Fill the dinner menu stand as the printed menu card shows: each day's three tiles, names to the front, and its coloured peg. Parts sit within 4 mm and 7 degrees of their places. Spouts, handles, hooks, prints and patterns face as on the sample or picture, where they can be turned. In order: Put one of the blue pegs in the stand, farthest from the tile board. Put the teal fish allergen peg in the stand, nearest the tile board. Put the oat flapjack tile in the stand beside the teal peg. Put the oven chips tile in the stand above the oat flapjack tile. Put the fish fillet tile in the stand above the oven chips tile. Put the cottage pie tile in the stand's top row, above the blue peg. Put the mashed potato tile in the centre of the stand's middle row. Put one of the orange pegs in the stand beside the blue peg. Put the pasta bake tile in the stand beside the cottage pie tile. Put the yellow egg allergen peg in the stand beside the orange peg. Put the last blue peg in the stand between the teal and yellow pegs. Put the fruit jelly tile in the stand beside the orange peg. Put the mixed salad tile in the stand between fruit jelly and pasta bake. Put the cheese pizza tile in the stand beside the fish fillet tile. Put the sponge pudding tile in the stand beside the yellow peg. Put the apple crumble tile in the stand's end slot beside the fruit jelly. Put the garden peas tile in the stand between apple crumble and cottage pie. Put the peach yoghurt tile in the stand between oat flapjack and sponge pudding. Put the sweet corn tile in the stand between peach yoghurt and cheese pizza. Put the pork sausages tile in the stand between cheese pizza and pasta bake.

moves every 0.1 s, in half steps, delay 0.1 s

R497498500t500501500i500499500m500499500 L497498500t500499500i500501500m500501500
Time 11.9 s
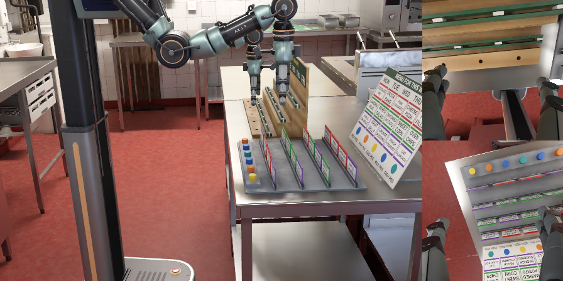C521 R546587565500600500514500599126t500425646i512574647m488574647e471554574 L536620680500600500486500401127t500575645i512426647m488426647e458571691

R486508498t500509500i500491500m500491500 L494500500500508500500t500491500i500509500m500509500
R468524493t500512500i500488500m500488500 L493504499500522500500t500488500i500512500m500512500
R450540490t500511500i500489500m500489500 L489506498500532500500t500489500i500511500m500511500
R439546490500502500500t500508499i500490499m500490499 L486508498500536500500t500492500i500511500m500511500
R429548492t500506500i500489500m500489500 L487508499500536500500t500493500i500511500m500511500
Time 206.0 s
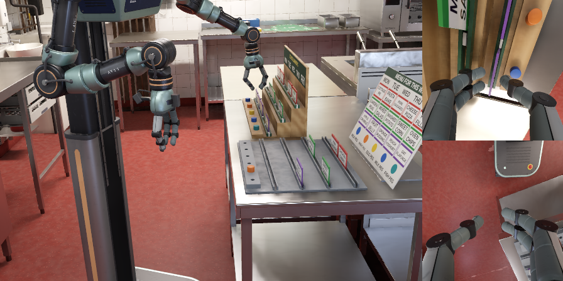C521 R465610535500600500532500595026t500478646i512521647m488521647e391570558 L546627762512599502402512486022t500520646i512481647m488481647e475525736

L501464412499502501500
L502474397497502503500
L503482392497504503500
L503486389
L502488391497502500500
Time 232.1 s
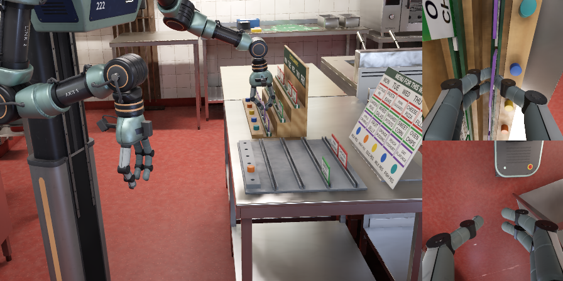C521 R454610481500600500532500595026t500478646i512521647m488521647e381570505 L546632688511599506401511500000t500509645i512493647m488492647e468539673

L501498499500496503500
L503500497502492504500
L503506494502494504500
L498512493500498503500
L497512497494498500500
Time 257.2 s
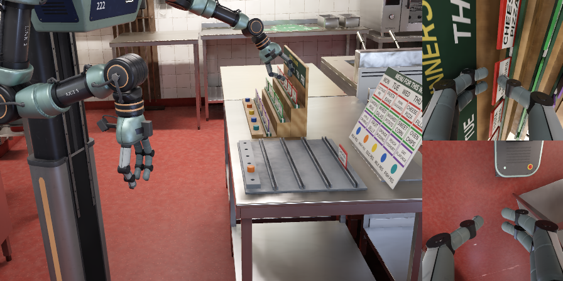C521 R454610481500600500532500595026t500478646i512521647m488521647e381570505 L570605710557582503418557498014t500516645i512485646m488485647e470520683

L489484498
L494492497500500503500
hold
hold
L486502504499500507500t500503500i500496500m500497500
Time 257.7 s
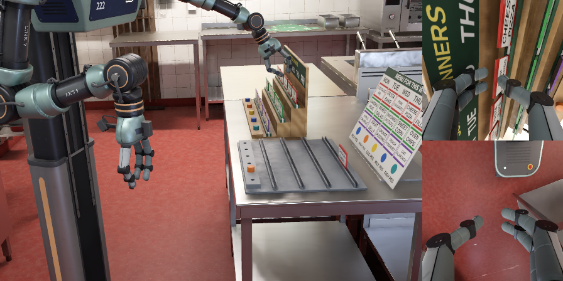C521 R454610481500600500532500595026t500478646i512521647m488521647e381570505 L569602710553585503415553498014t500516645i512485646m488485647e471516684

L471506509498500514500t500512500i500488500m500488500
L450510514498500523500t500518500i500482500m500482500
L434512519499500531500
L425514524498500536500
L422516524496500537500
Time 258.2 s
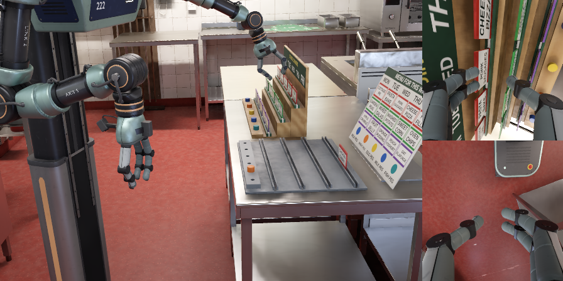C521 R454610481500600500532500595026t500478646i512521647m488521647e381570505 L557606714535594501407535497047t500533645i512469647m488469647e471515684

L419516521499500537500
L417516520499500537500
L413514521501500538500
L415514520499500537500
L423512514500502533500
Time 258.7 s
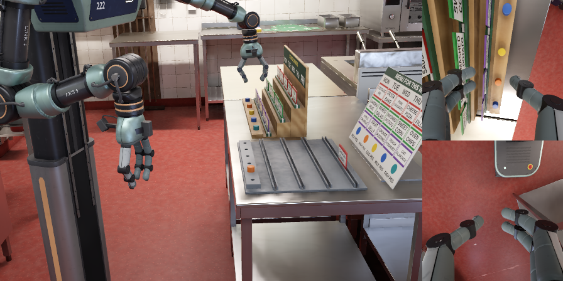C521 R454610481500600500532500595026t500478646i512521647m488521647e381570505 L534611720502600500400502496051t500534645i512467647m488467647e471519683

L431512508500500527500
L453506504501500520500
L470504500501500511500
L483500498500500506500
hold
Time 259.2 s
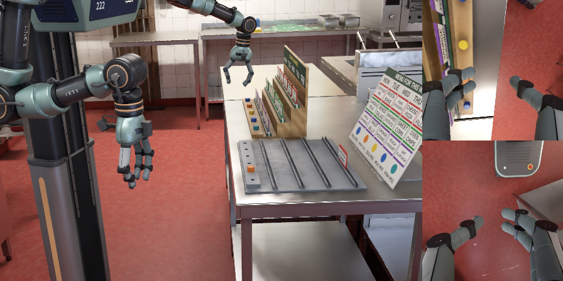C521 R454610481500600500532500595026t500478646i512521647m488521647e381570505 L521614722483599499402483497051t500534645i512467647m488467647e471522682

hold
hold
L499498499
hold
hold
hold
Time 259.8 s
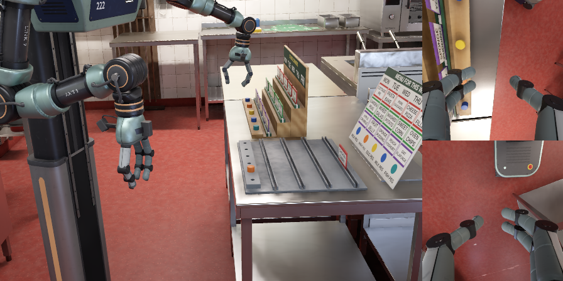C521 R454610481500600500532500595026t500478646i512521647m488521647e381570505 L521614722482598499402482497051t500534645i512467647m488467647e471522682

hold
hold
hold
hold
hold
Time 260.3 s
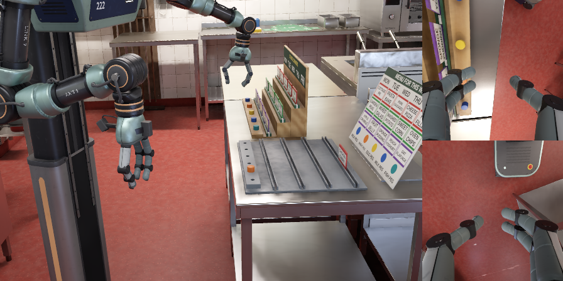C521 R454610481500600500532500595026t500478646i512521647m488521647e381570505 L521614722483598499402483497051t500534645i512467647m488467647e471522682

hold
hold
hold
hold
hold
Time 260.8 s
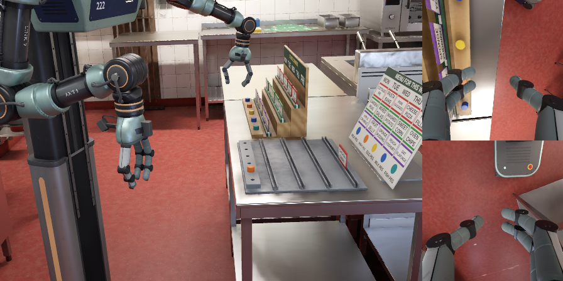C521 R454610481500600500532500595026t500478646i512521647m488521647e381570505 L521614722483598499402483497051t500534645i512467647m488467647e471522682

done
